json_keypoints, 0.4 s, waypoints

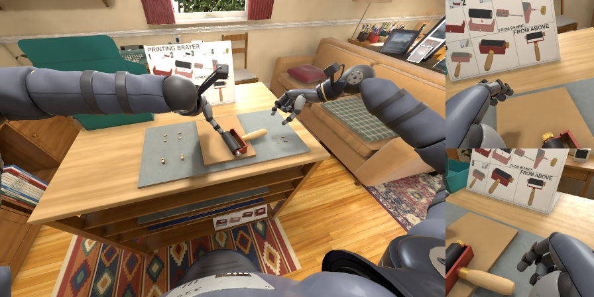R 531 -280 135, -16 54 -82, 96 28 -1, 29, tips 15 16 124, 15 76 125, 7 43 74, -10 40 66, -21 39 59. L 534 -41 147, 12 -45 -88, -97 -24 0, 96, tips 15 27 114, 21 -121 114, 4 -122 115, -12 -122 112, -28 -117 92. Head -8 49. Camera 116 -11 463, 66 -9 -75, -14 -99 0
{"right": {"points": [550.6, -345.5, 233.5, 507.8, -287.1, 134.7, 554.5, -273.6, 134.5], "thumb": [14.7, 16.2, 123.9], "index": [15.1, 76.4, 124.9], "middle": [6.6, 43.1, 74.2], "ring": [-10.0, 40.3, 65.9], "little": [-21.4, 39.2, 59.4]}, "left": {"points": [519.9, 13.5, 252.9, 477.5, -55.1, 146.7, 590.1, -27.1, 147.0], "thumb": [14.7, 27.5, 114.1], "index": [21.0, -121.5, 114.3], "middle": [3.7, -122.2, 115.0], "ring": [-12.5, -122.1, 112.0], "little": [-28.2, -117.1, 92.3]}, "head": [-0.144, 0.850]}

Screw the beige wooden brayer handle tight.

{"done": true}
